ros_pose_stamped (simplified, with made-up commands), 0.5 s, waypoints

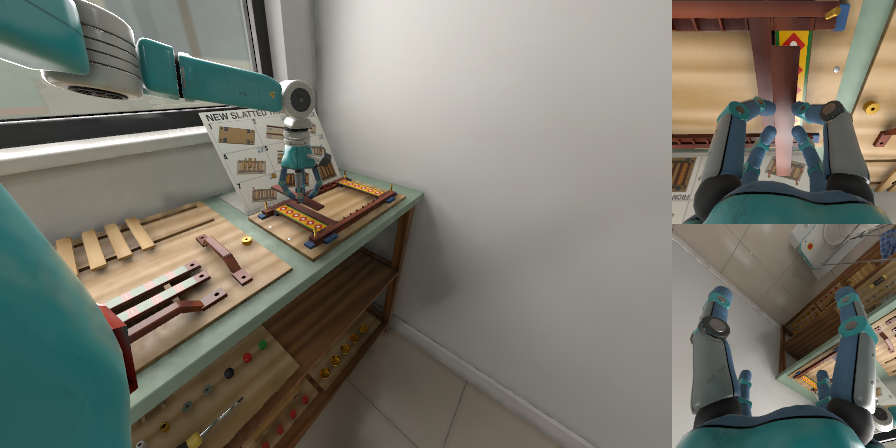R 447 -61 393, 0 0 -100, 0 100 0, 126, tips 0 -73 123, 72 0 123, 0 72 123, -72 0 123. L 477 475 91, -1 0 -100, -71 -70 1, 29, tips 0 20 122, 21 0 122, 0 -22 122, -22 0 123. Base. Head 42 32. Camera 145 60 331, 63 57 -53, 67 -74 0
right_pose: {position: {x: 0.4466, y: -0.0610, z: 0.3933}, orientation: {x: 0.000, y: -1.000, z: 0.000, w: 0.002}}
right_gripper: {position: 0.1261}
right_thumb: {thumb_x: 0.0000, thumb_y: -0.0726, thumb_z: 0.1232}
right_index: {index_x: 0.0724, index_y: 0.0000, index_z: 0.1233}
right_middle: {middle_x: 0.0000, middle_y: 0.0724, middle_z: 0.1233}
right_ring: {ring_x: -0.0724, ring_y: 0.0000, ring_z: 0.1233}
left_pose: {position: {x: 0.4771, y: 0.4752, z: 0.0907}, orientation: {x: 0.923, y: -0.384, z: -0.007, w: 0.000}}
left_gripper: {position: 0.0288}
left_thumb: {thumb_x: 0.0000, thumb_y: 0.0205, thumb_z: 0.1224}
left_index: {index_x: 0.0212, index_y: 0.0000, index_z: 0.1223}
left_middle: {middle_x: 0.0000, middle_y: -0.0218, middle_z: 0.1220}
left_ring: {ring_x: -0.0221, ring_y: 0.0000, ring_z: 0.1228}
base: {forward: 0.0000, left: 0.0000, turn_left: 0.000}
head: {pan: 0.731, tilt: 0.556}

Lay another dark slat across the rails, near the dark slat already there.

right_pose: {position: {x: 0.4437, y: -0.0611, z: 0.3943}, orientation: {x: 0.000, y: -1.000, z: 0.000, w: 0.000}}
left_pose: {position: {x: 0.4751, y: 0.4762, z: 0.0922}, orientation: {x: 0.925, y: -0.380, z: -0.004, w: 0.000}}
left_gripper: {position: 0.0139}
left_thumb: {thumb_x: 0.0000, thumb_y: 0.0135, thumb_z: 0.1194}
left_index: {index_x: 0.0089, index_y: 0.0000, index_z: 0.1169}
left_middle: {middle_x: 0.0000, middle_y: -0.0104, middle_z: 0.1168}
left_ring: {ring_x: -0.0095, ring_y: 0.0000, ring_z: 0.1172}
base: {forward: 0.0460, left: 0.0000, turn_left: 0.000}
